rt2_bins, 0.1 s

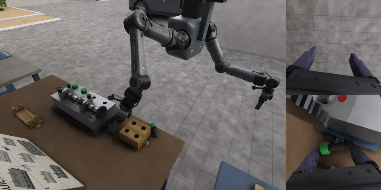R 56 -789 897, -29 -43 -86, -66 74 -15, 85. L 614 183 746, 0 0 -100, 0 100 0, 94. Base. Camera 539 -1103 1526, -53 59 -61, 74 67 1

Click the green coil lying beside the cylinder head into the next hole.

0 128 127 142 129 126 132 109 128 128 128 128 128 128 0 128 128 128
